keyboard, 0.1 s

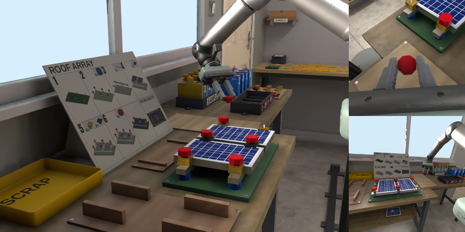R 178 259 1243, 34 62 -71, -90 0 -44, 30. Base. Camera 1197, 0 26 97, 100 1 0

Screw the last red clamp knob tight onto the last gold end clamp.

> d10 r1 s23 q8 x10
